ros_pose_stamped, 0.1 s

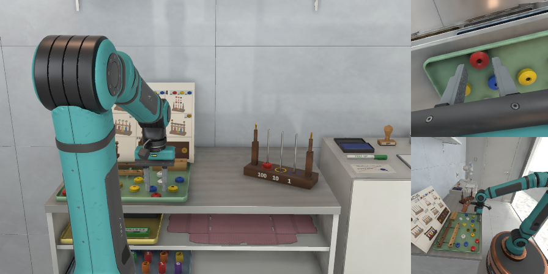R 481 73 42, 0 0 -100, -26 97 0, 38. Camera -658 -412 599, 91 27 -31, 28 -96 0
pose: {position: {x: 0.4813, y: 0.0727, z: 0.0425}, orientation: {x: 0.131, y: -0.991, z: 0.000, w: 0.002}}
gripper: {position: 0.0377}

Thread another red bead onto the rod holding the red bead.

pose: {position: {x: 0.4817, y: 0.0737, z: 0.0254}, orientation: {x: 0.130, y: -0.992, z: 0.000, w: 0.002}}
